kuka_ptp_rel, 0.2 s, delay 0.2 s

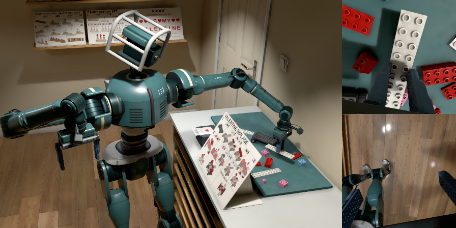R joints 131 80 -99 114 -69 115 -141, 330 -380 417, 0 0 -100, -2 -100 0, 110. L joints 82 90 -115 63 107 -60 -21, 283 693 80, 1 0 -100, 20 -98 1, 25. Torso joints 468. Base. Camera 1366 -686 1136, -75 48 -46, 53 85 1

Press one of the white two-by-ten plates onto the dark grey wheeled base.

R: PTP_REL {A1 0.26, A2 -0.29, A3 0.19, A4 -0.38, A5 0.28, A6 0.38, A7 0.05}
L: PTP_REL {A1 1.96, A2 3.23, A3 -0.95, A4 0.72, A5 -0.71, A6 -0.69, A7 13.04}
L: GRIP(14.7)
SET_torso({t1 -3.2})
